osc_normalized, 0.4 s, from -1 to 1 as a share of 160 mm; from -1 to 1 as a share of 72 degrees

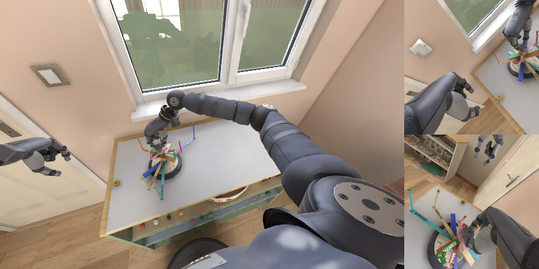R 543 -27 170, -7 4 -100, 21 98 2, 10, tips 15 29 124, 15 63 125, 6 45 62, -10 43 56, -22 42 51. L 501 252 270, 2 -1 -100, -94 33 -2, 20, tips 15 -22 125, 15 -72 126, 6 -43 74, -10 -40 66, -21 -39 60. Base. Head -26 46. Camera 123 -35 623, 63 -30 -72, -43 -90 0

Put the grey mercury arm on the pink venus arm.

[0.002, 0.001, -0.059, 0.000, 0.000, 0.000, 0.99, 0.000, 0.000, 0.000, 0.000, 0.000, 0.000, 0.000, 0.000, 0.000, 0.000, 0.000, 0.000, 0.000, 0.000, 0.000, 0.000, 0.000, 0.000, 0.000, 0.000, 0.000, 0.58, 0.000, 0.000, 0.000, 0.000, 0.000, 0.000, 0.000, 0.000, 0.000, 0.000, 0.000, 0.000, 0.000, 0.000, 0.000, 0.000, 0.000, 0.000, 0.000, 0.000]
